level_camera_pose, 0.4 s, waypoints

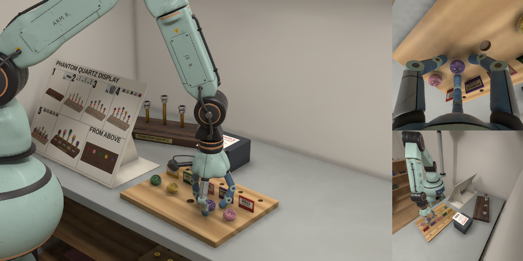R 39 650 1101, 0 100 0, 32 0 95, 47, tips 0 -31 147, 28 16 147, -27 15 146. Base. Camera 683, 0 38 92, 100 -1 0
R510663525500600500532500595047t500500500i500500500m500500500 B500500500

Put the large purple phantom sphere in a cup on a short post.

R510663525500600500532500595025t500509500i493496500m505497500
